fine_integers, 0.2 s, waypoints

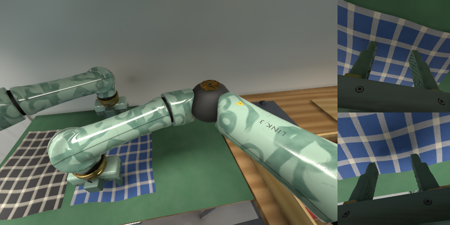R 339 142 50, -1 0 -100, -2 -100 0, 51. L 578 133 51, 0 0 -100, -1 -100 0, 51. Base. Head -10 46. Camera 180 -14 492, 68 -12 -72, -17 -98 0
33939,14213,4991,-31389,281,104,5145,57839,13264,5121,-31375,85,17,5071,0,0,0,-1758,8019

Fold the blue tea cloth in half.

33974,14125,4443,-31381,276,104,5145,57890,13275,4558,-31416,208,8,5070,24,55,7,-1756,8019
